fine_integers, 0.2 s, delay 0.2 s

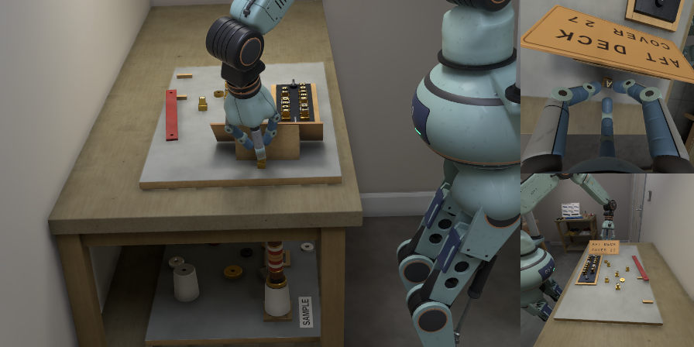R 447 262 72, -11 -34 -93, -94 34 -2, 22, tips 0 -19 147, 17 9 147, -17 9 147. Base. Camera 390 1538 722, 4 -87 -49, -100 -2 -4
44685,26216,7198,16280,-23186,3249,2168,0,-1860,14651,1653,888,14678,-1667,944,14707,0,0,0

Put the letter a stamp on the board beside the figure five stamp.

44385,25390,5029,16320,-23162,3256,2186,0,-1825,14682,1674,859,14676,-1674,957,14705,7,0,0
